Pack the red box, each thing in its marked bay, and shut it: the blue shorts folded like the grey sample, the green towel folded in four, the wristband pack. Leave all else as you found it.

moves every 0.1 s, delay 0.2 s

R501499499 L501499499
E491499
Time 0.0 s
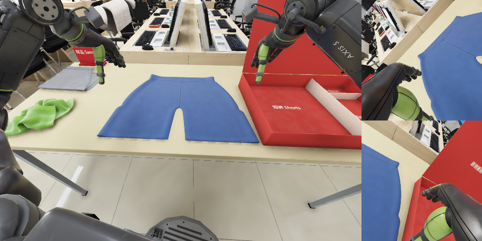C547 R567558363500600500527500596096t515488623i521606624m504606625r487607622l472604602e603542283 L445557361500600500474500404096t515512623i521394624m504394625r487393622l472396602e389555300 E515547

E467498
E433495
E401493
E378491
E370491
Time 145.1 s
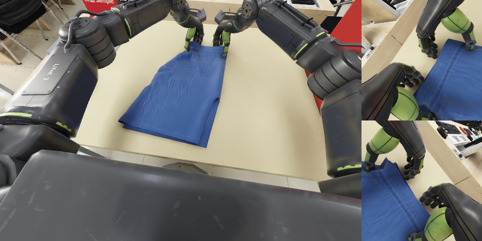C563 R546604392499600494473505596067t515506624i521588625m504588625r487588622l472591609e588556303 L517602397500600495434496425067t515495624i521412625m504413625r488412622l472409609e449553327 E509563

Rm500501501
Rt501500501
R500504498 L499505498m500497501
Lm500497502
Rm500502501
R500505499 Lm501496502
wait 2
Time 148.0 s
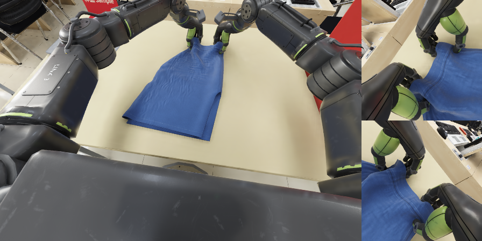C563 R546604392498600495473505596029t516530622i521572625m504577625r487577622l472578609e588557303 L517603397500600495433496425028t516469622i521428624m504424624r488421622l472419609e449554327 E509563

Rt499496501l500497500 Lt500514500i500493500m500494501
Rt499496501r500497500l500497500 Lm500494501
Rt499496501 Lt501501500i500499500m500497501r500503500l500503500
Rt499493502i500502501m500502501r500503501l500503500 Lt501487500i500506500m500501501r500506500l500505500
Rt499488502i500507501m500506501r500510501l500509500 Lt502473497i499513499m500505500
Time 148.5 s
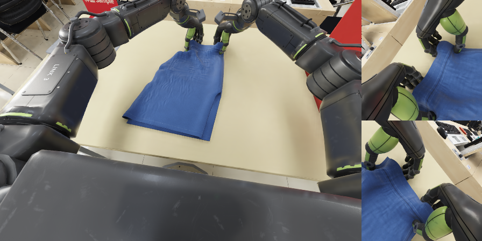C563 R546604392498600495473505596027t516529623i521570625m504572625r487567621l472569609e587557303 L517602397500600495433496425063t515494624i521413625m504418624r488416622l473414609e449554327 E509563

Rt499485501i500510500m500509500r501512500l501511500 Lt503462492i499519498m500509499
R500505498t499486501i500509500m500508500r500511499l501509500 Lt502469493i500517498m500510499r500504500l500504500
Rt499487500i500507500m500507500l500506500 Lt501487497i500510499m500509500r500507500l500508500
Rt499490500m500505500r500503500l500504500 L499503498t499502502i500504500m500507501r500510500l500510500
Rt500491500i500503500m500504500 Lt499507503m500505501r500509500l500509500
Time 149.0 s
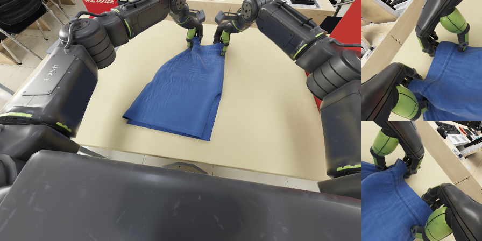C563 R546604392498600495473505596043t516520624i521578625m504577625r488577622l473578609e587557303 L517603397500600495433496426023t517465620i520428624m504424624r488422622l473419609e449554327 E509563

R501504498t500494500m500504501 L499504499t499508504i500500501r500507499l500506500
Lt499507503i500499501l500504500
Rt500502500i500498500m500498501r500497500l500498500 Lt499506502r500503500
Rt501514499i500494500m500498500r500495500l500495500 Lt499509502i500497500m500498501r500498500l500498500
R500505498t502529496i500486499m500494499l500496500 Lt499516502i500493500m500493501r500491500l500491501
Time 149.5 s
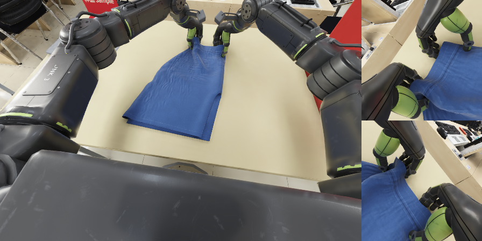C563 R546604392498600495473504596058t515509624i521582625m504582625r488582622l473583609e588557303 L517602398500600495433497426016t516464622i521433625m504432624r488434621l472432609e449554327 E509563

R500505498t503538490i499481497m500490498r500497500l500497500 Lt499519502i500490500m500489500r500487500l500487500
Rt502527493m500489499r500495500l500495500 Lt499518502i500491501m500489501r500489500l500489500
Rt500510498i500492499m500492500r500492500l500492500 Lt499516502i501493501m500491501
Rt499495503i500498500r500491500l500491500 Lt500514501i501496500m500494501
Rt499493504i500499501m500497502r500492500l500492500 L498505498t500511501m500495501
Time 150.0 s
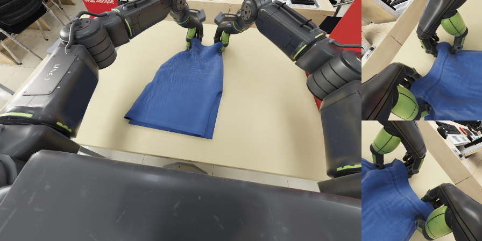C563 R546605392498600495473505596012t517541618i520565623m504573623r488576622l473578609e588557303 L517602398500600495433496425038t515477623i521423625m504424624r488423622l472421610e449554327 E509563

R500504499t499493503i500500501m500498501 L499504498t500506500i500501500m500499501r500502500l500502500
Rt499491503i500502501m500501501r500500499l500501500 Lt501494500i500503500r500505500l500505500
Rt499485503i500507501m500505501r500507500l500507500 Lt501481497i499509499m500503499
Rt499481503i500511501m500508501r500510500l500511500 Lt502470494i499513498m500506499
R501505498t499482503i501510501m500508501r500509500 Lt502471492i499514497m500508498r500502500l500502500
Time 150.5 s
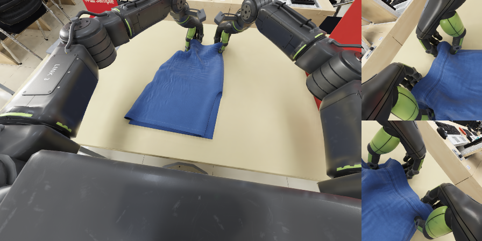C563 R546605392498600495473504596015t516537621i521565625m504568624r487566622l472567609e587557303 L517602397500600495433496425050t515487624i521421625m504421625r488423622l472421610e449553327 E509563

Rt499484501i501508500m500506500 Lt502485497i500508499m500506500r500504500l500504500
Rt499487501i501505500m500505501r500502500 L499503499t500500501i500503500m500504501r500506500l500506500
R501505497t499489501i500504500 Lt499506503i500500501m500503501r500506500l500506500
Rm500503501 L498504498t499507503i500499501r500505500l500505500
R500505498 Lt499507503m500502501r500504500
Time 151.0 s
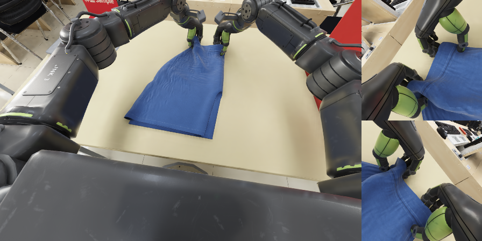C563 R546604392498600495473505596043t515518624i521577625m504576625r487577621l472578609e587557303 L517603397500600495433496426012t517459620i521434624m504429624r488429622l472427610e449554327 E509563

R500504498t500504500i500499500m500501500r500495500l500496500 Lt499507502i500499500l500502500
Rt501512499i500495500m500498500 Lt499507502i500499500r500502500l500502500
Rt502519497i500491499m500495499 Lr500502500
Rt502520496i500490498 Lt500506502
Rt501514497i500492499m500495499r500497500l500497500 Li500499501
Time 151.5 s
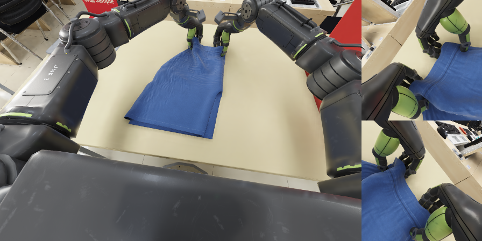C563 R546604392499600495473505596046t515516625i521577625m504577625r487573622l472575609e587557303 L517602397500600495433497426019t516465622i521432625m504430625r488434622l472433610e449554327 E509563

R500504499t500505500i500496500m500496500r500496500l500495500 Lt500507502i500498501m500499501r500498500l500498500
Rt500498501i500499500r500495500l500495500 L498504499t499511502i500496501m500497501r500493500l500493500
Rt499496502r500496500l500496500 Lt499513502i500495500m500496501r500491500l501491500
R500504499m500498500r500496500l500497500 Lt499513501m500496500r500493500l501492500
Rt499495502i500501501m500499501 Lt500512501i501497500m500496500
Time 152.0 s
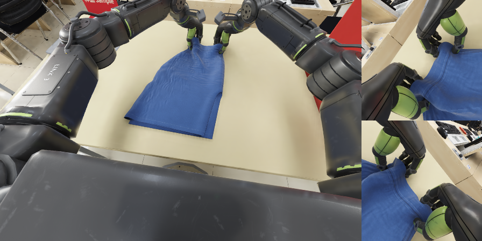C563 R546605392498600495473505596020t516533622i521568624m504570624r487568622l472570609e588557303 L517602397500600495433496426023t516468623i521430626m504430625r488433622l472431610e449554327 E509563

R500505498t499494502 Lt500511501i501498500m500496500
Rr500499500l500499500 L499504498t500509501
Ri500499500m500499500r500499500l500498500 Lt500503501i500499500r500504500l500504500
R501505498t500495501i499500500m500501500r500501500l500501500 Lt501492499i500505499m500502500r500505500l500506500
Rt499493501i500501500m500502500r500505500l500505500 Lt502481496i499510498m500505499
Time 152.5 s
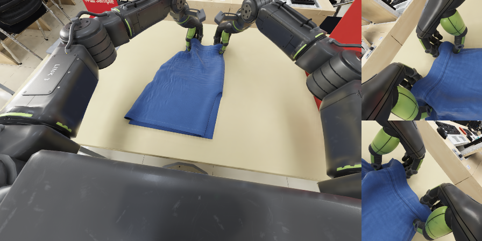C563 R546604392498600495473505596022t516531623i521569625m504569625r487565622l472567609e587557303 L517602397500600494433496425039t515480624i521426625m504426625r487426622l473424610e449554327 E509563

Rt499491501i500502500m500503500r500507500l500507500 Lt503472492i499515497m500508498
R500504498t499491501i500502500 Lt502478494r500502500l500502500
Rt499491501i500502500m500502500 Lt501492498i500505499m500504500r500503500l500503500
Rt500492501l501501500 Lt500502502i500501500m500502501r500504500l500504500
Rt500493501 L499503499t499505503i500500501r500505500l500504500
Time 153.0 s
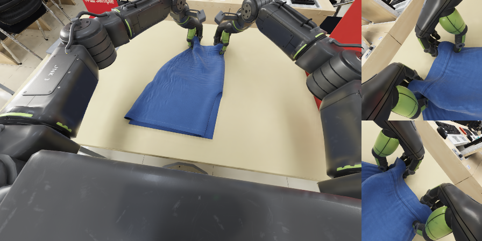C563 R546604392498600495473505596027t515528623i521571625m504570625r487570622l472572609e587557303 L517603397500600494433496426011t516460619i521437623m504431623r487431622l473429610e449554327 E509563

Rt500494501 Lt499507503i500499501
R501505498t500494501 L498504498t499507503m500500501r500503500l500503500
Rt500501500i500499500r500495500l500495500 Lt499508503r500503500
Rt501507500i500496500m500499500 Lt499508503i500499501
Rt501513498i500493499m500497500 Lm500500501
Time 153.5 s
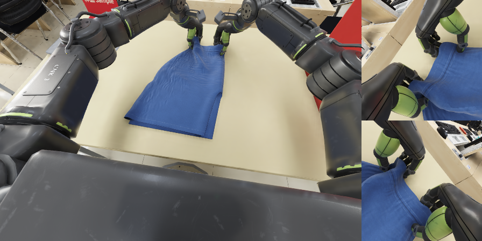C563 R546604392498600495473505596034t515522624i521572625m504572625r487572622l473573609e587557303 L517603397500600495433496426011t516461621i521436624m504434624r487437622l473435610e449554327 E509563

R500504499t502522494i500489497m500494498 L499505499t499508502i500499500r500499499l500499500
Rt502525492i499487496m500492498r500498500l500498500 Lt499510502i500497500m500499500r500495499l500495500
R500504499t501513496i500492498r500497500l500497500 Lt499511502i500496500m500497500r500493500l500493500
Rt499501500i500498500m500498500r500496500l500497500 L498505498t499511502r500494500
R500503499t499497502i500499501m500499501l500497500 Lt499512502m500498501
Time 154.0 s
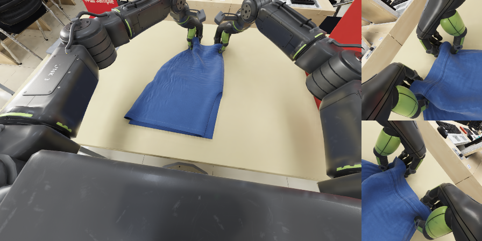C563 R546605392498600494473505596010t517540620i521563623m504566623r487566622l473568609e587557303 L517602398500600495433496426016t516465622i521434625m504434625r487437621l473435610e449554327 E509563

R500504499t499495502i500500501m500500501r500497500l500497500 L498504498t500512502
Rt499494503i500500501 Lt500512502i501499500m500499501
Rr500498500 Lt500505501r500503500l500503500
Rt499494502i500501500r500500499l500501500 Lt501493499i500504499m500502499r500505500l500505500
Rt498492502i500502500m500501500r500503500l500504500 Lt502482496i499509498m500505498r500505500
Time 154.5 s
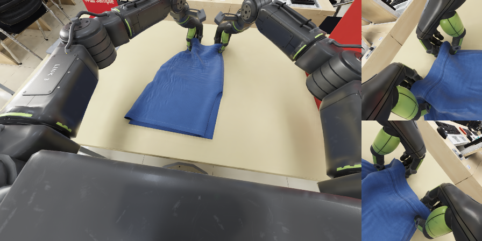C563 R546605392498600495473505596010t517538621i521563624m504564624r487562622l473564609e587557303 L517602397500600495433496425027t515473624i521431625m504431625r487431621l473429610e449554327 E509563

Rt498490503i500503501m500502501r500505500l500505500 Lt503474492i499514497m500507498
Rt499494502m500501501r500500501l500499500 Lt503473490i500514496m500507498
Rt500500501i500498500m500499500r500497500l500496500 Lt502480491i500512496m500507498r500502500l500502500
R501505497t500506498i500494498m500497499r500496500 L499503499t501486494i500510497r500503500l500503500
Rt500508498i500493498r500497499 Lt501491497i499508498m500504500r500504500l500503500
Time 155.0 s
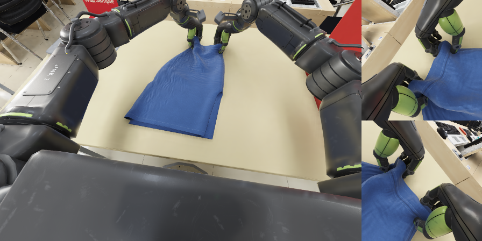C563 R546604392498600495473504596017t516534623i521566626m504566625r487565622l472567610e587557303 L517603397500600494433496426004t517457620i521439624m504437624r487436622l473434610e449554327 E509563

Rt500505499i500495499 Lt500495499i499507499l500503500
R501504499t500503500 L499504499t500499500i500505499m500502500r500503500
Rt500504499i500496499m500498500l500499500 Lt500499500i500505499l500503500
Rt501512496i499491498m500496499r500499500 L499505499t500499500i500504499r500502500
Rt502518493i499488496m500494498r500498500l500498500 Lt500496499i500506498m501503499
Rt503526487i499484494m501492497 Lt501486494i499511496m501506498
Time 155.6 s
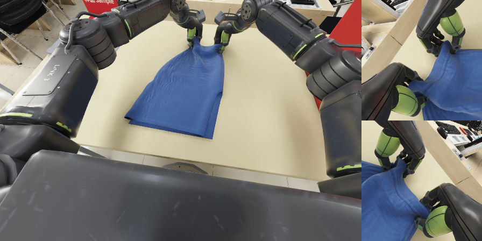C563 R546604392498600495473505596010t516538622i521563625m504564625r487561621l472563610e588557303 L517603398501600495433496425003t517457621i521439624m504438624r487441622l472439610e449554327 E509563

Rt503526487i499483494m501491497r500498500 Lt502478489i499516494m501508497
Rt503526486i499483493l500499500 Lt503476488i499517494m500508497
Rt503526486i499482493m500491497 Lm500508497r500501500
R501505499t503527486r500498500l500499500 Lt503476487i499518493m500509496l500501500
Ri499481493m500490496l500499500 L499504499t503476487i499519493r500502500
Rl500499500 Lt503475487r500502500l500502500
Rt503527485r500498500l500499500 Lm501510497
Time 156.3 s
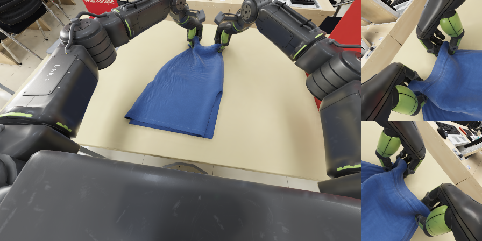C563 R546605392498600495473504596004t516542621i520561625m503561625r487558622l472560609e588557304 L517602398501600495433497426001t517456621i521439625m503440624r487442622l472441610e449554327 E509563

Ri500480492l500499500 Li499520492m501510496r500502500
Rt504528485 Lt503475486
Lm501511496l500501500
L498505499
hold
Lt503474486i500521492
R502503499 L498504499
R503499498500501500500 L497500499500499500500r500501500
R503494497501501500500m501490496 L496494498i498521492r500502500l500501500
R504486496502502500500l500499500 L496487497501499500500t502474486m500511495
R504478494503502500500 L495479496503499499500t502473485i497522491
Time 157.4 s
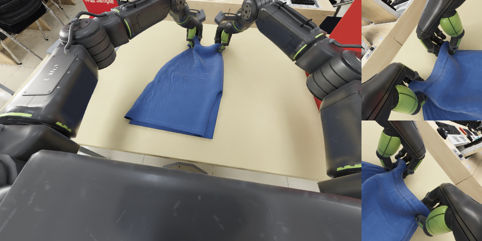C563 R546604392498600495473505596004t516542622i520561625m503561624r487556622l472558609e588557303 L517602397501600495433497425001t517455621i522439625m504440626r487445622l472443610e448554327 E509563

R504473491505502500500 L494474494504498498500m501511495l500501500
R504472490506502500500 L493471493505497498500
R505472489506502500500 L492471492506497499500
R505472488505502499500i500479492m501490496 L491472490506497499500
R504473487505502499500 L491473489506497499500e481484497
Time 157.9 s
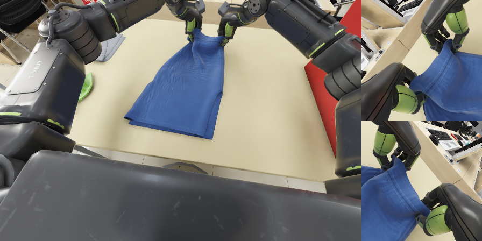C563 R546595389497600501476498597003t516543621i520562625m503561624r487556622l472557609e595553299 L516594395504600499435502424000t517454621i519438626m503441626r487446622l472445610e440549326 E509563

R504474485506503499500r500499500e515487491 L490473488506497499500
R503476484506502499500m501489496 L491474487506498500500
R503476483506502498500t502527485 L491475486506498500500
R503478482506502498500i498477491 L491477485506498500500
R503478481505502499500r500498499l500499500 L490477484506498499500
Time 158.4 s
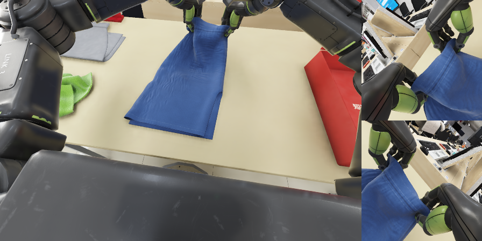C563 R546580382497599513478486597003t517544621i522563626m503561625r487556622l472557609e602548295 L513579388507599511438513422000t518454621i518437626m504441626r487446622l472445610e430542324 E509563

R502479479505501499500t502527485m501488495 L490478482506498499500
R501480479505501498500 L491479481506499500500
R501483480505502498500 L492482482505499500500
R502487483504502499500 L493486486504498500500
R502491488503501499500t502527485 L493490490503498500500
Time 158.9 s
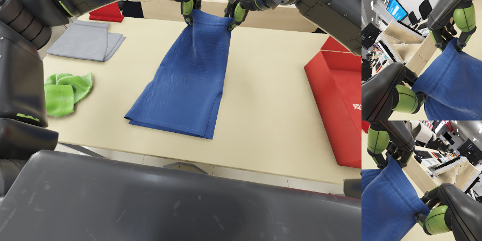C563 R544570373498597523479477595002t518545621i524564626m503561625r487555622l472557609e608545290 L511569380508597521440522423000t518454621i518437626m504441626r487446622l472445610e421537321 E509563

R503494492 L494493494502499500500
Li502524490
Ri496475490l501499500
L496498501r500501499
R504498499
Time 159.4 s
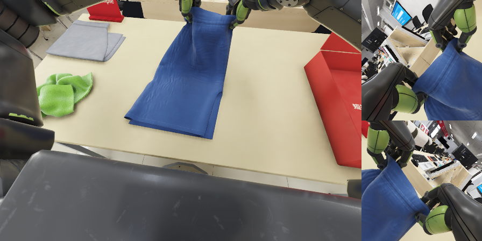C563 R543565367499596529479472594002t518545621i524564626m503561626r487555621l472556609e611544288 L510564373509596527440527424000t518454621i518437626m504441626r487446622l472445610e418536320 E509563

Li499525490m500511495
hold
hold
Ll500501500
hold
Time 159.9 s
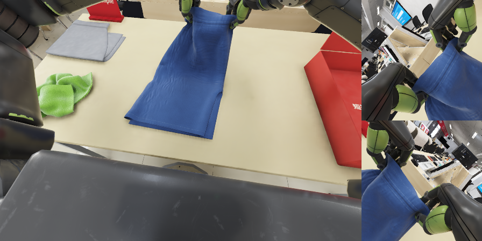C563 R543565367499596529479472594002t518545621i525564626m503561626r487555621l473555609e611544288 L510564373509596527440527424000t519453621i516437626m504443625r487447621l472445610e418536320 E509563

R503499498501501499500 L496498500501499501500
R502498495502501499500 L496496496503499501500
R501496491504501499500 L496495492504499500500
R501495489505501499500 L497495490505499499500
R500496488505501499500 L497495490505499500500e495496497
R500496489505501499500 L498495491505499500500
R500496490504501499500 L498495492505499500500
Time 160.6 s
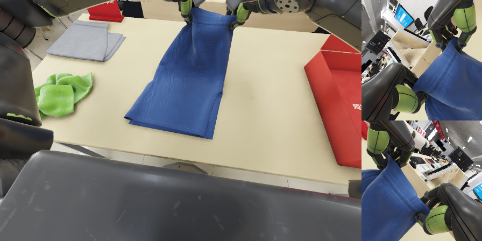C563 R543564364500594534479467592002t518545621i525563626m503561626r487555621l473555609e612544287 L510563370510594531441531426000t519453621i516437626m504444625r487447621l472446610e416536319 E509563

R500497494 L498497494503499500500
R500498497501500499500
R501499499
hold
hold
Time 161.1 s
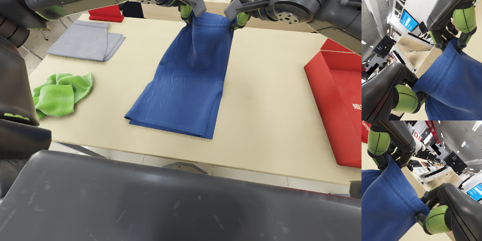C563 R542562361502592539479462590002t518545621i524563626m503561626r487555621l473555609e613544286 L509561367510592537441536427000t519453621i516437626m504444625r487447621l472446610e415535318 E509563

R501499499500501500500 B497500500
B488501500
R501498498 B475501500
B461502500
B450503500
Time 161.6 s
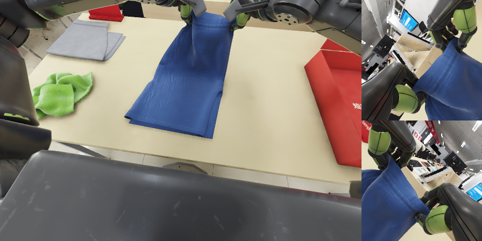C563 R542563361502592539480462590002t518545621i524563626m503561626r487555621l473555609e613544284 L509562367509592537441535427000t519453621i516437626m504444625r487447621l472446610e414535316 E509563

B443503500
B440503500
B440503500
B444503500
B451503500
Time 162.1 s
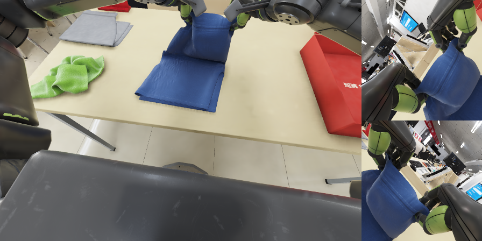C563 R542562361502592540480462590002t518545621i524563626m503561626r487555621l473555609e613544282 L509561367510592538442536427000t519453621i516437626m504444625r487447621l472446610e414535315 E509563

B462502500
B474501500
B488501500
hold
hold
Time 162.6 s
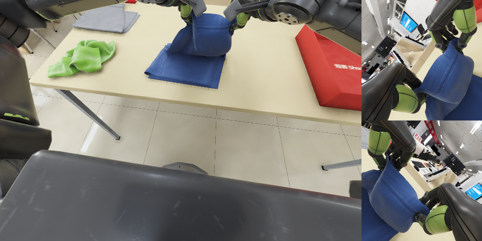C563 R542562362502592540480461590002t518545621i524563626m503561626r487555621l473555609e614545287 L510561368510592538442536427000t519453621i516437626m504444625r487447621l472446610e415535320 E509563

hold
hold
hold
hold
hold
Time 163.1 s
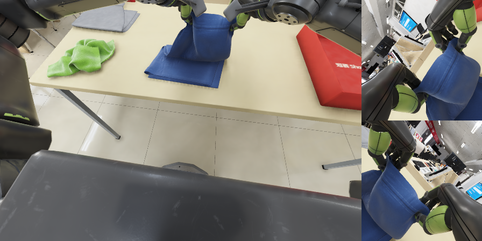C563 R542563361502592539480462590002t518545621i524563626m503561626r487555621l473555609e613544285 L509562367509592537441535427000t519453621i516437626m504444625r487447621l472446610e415535318 E509563

hold
R500499499500500500500 L500499499500500500500
hold
hold
hold
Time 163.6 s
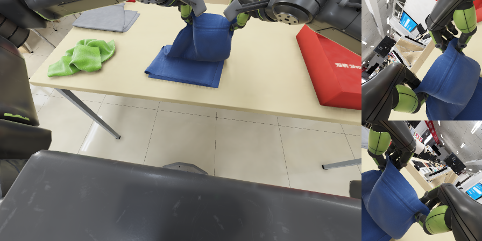C563 R542563361502592539480462590002t518545621i524563626m503561626r487555621l473555609e613544286 L510562367510592537441536427000t519453621i516437626m504444625r487447621l472446610e415535318 E509563

R500499499 L499499499
R500501497502500500500 L499501497502500500500
R499503494503500500500 L498503495503499499500
R498507491505500499500 L498506492505499499500
R497509490507500499500 L497509490507499498500
R497512488509500499500 L497512487509499498500
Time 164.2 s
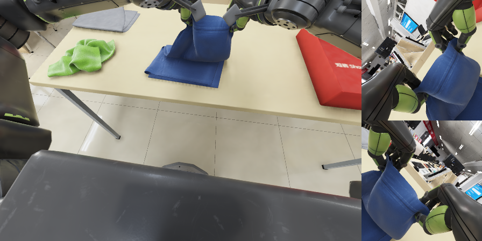C563 R542563360502591541480460589002t518545621i524563626m503561626r487555621l473555609e614545285 L510562366510592539441537428000t519453621i516437626m504444625r487447621l472446610e414536318 E509563

R497514486510500498500 L497514486510498498500
R497515485510500498500 L497515486510498498500
R497516486510499499500 L496516486510498498500
R497516486510499499500 L496516486510499497500
R497516486510500499500 L497516487510499497500
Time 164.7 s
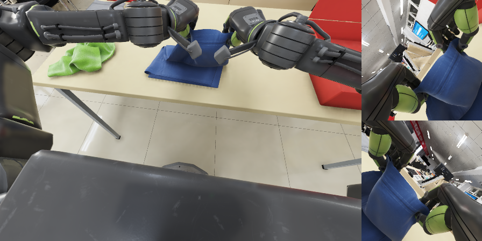C563 R540570354504583556478446582002t518545621i524563626m503562626r487555621l473555609e616553283 L508569361512583554445551434000t519453621i516437626m504444625r487447621l472446610e411543318 E509563

R497517487510501499500e500517496 L497517487510498498500e500519500
R497517487510501499500m502487494e500519495 L497517487510498498500e501520500
R498517487511501499500e499523494 L497518487510499497500e501522498
R497518488511501499500 L497519488510499497500
R497518488510501499500 L497519488510499498500
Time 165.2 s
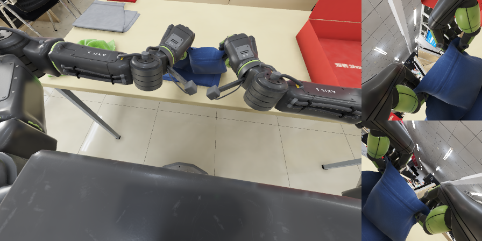C563 R539579348506571570477433570002t518546621i524563626m503562626r487555621l473555609e617564280 L507578354515571569450565443000t519453621i516437626m504444625r487447621l472446610e410555317 E509563

R497518488510500500500 L497518488510499498500
R498517489509500500500 L497517489509499498500
R499514491508501499500 L498514491507499498500
R499510494506501499500 L499510494505499498500
R499507496504500500500 L499507496504499499500
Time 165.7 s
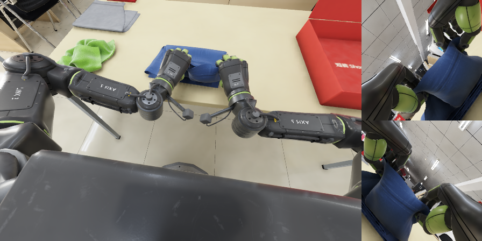C563 R537589342507557582477421557002t518546621i525564627m505562627r487555621l473555609e616576276 L505588349517557580454577456000t519453621i516437626m504444625r487447621l472446610e411568315 E509563

hold
R500500498 L499500499
Le501497501
hold
hold
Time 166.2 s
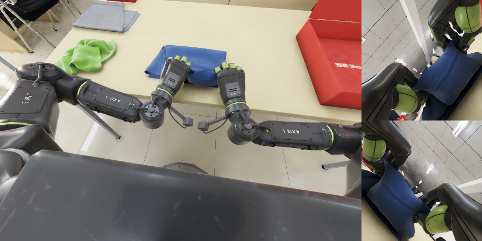C563 R537592341507552585477418552002t518546621i525564627m505562627r487555621l473555609e615580274 L505591347518552584456580460000t519453621i516437626m504444625r487447621l472446610e412572314 E509563

hold
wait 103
R500502496 L499502496
R499504493 L498504493
R498506492501501500500e499503501 L498506491
R498506492e498503501 L498506492
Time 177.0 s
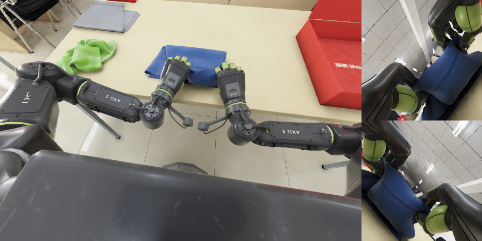C563 R537593341507552585477418552002t518546621i525564627m505562627r487555621l473555609e615581274 L505591347518552584456580460000t519453621i516437626m504444625r487447621l472446610e412572314 E509563

R498505492e499505498 L498506492
R499505492 L498505492
R499503495
hold
hold
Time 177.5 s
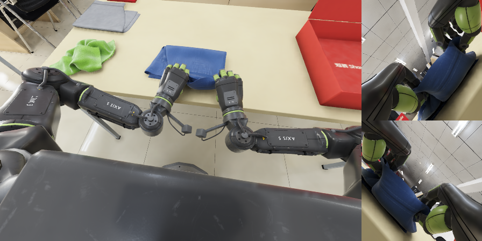C563 R536596337508551586477417551002t518546621i525564627m505562627r487555621l473555609e614583273 L504595343518552584456580460000t519453621i516437626m504444625r487447621l472446610e412575313 E509563

hold
R500499499499500500500 L499500499i504524491
R500500498497500500500t501523488i495477491m500487494 L499500498498500500500t500482491i504522492m501507496r500499500l500498500
R500500498497500500500t500515493i496482493m500489495r500501500l499502500 L500500498497500500500t497499499i503513496m500501498r500495501l500494500
R500500498497500500500t499498500i497491497m500496497r500505500l500506500 L500500499497500500500t495514503i503502498m500494500r500491500l500493500
R500500498497500500500t498487503i499498499m500500499r500508500l499508500 L499500499497500500500t494517504i503501499m500493501r500491500
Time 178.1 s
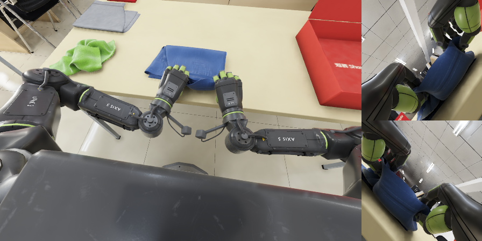C563 R536597336508553584477419553002t517546621i523564627m505562627r487555621l473555609e614583273 L504596342518553583456580459000t520453621i518437626m504444625r487447621l472446610e412576313 E509563

R500500498497500500500t498484503i499500499m500503499r501508500l500509500 L499500498498500500500t494517503i502498499m500492501r500493500l501493500
R500500499497500500500t499485502i500502499r501506500 L500500498497500501500t496513501i501497500r500495500l500494500
R500500499497500501500t500489501i500504500m500505500r500505500l500506500 L500500499497500501500t499507500i500496500m500496500r500496500l500493500
R500500498497500501500t500496500m500503500 L500500499497500500500t501501500
R500500498497500500500t500498500i500504500m500503500r500504500l500504500 L499501499497500500500t501500500i500496500m500497500r500496500l500496500
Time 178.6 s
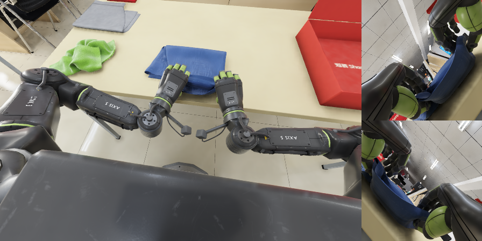C563 R536598335508558581477422558018t515530624i521563625m504564625r488564621l472566609e614583273 L504597341517558580455577454021t514472624i521437625m504436625r487436622l473435610e411575313 E509563

R500500499497500500500m500502500 L499501499497500500500t501500500
R500500499497500501500 L500500499497500500500
hold
L500499499
hold
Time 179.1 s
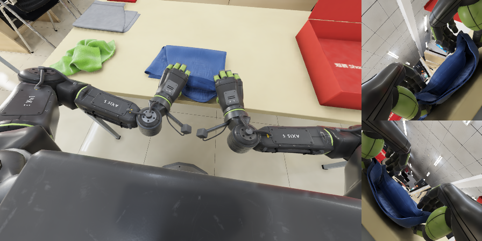C563 R536599335507563578478425563028t515525624i521568625m504568625r488569621l472571609e615582273 L504598341517562576455574450028t515475624i521432625m504432625r487431621l472430610e411574313 E509563

hold
hold
hold
hold
L500499500
Le501497502
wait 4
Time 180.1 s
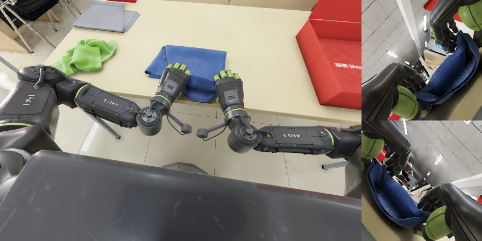C563 R536599335507563577478425563028t515525624i521568625m504568625r488569621l472571609e615582273 L504598341517562576455574450028t515475624i521432625m504432625r487431621l472430610e411574313 E509563

hold
B498500500
B488500500
L499499499 B473500500
B461500500
B460500500
Rt500501500 B471500500
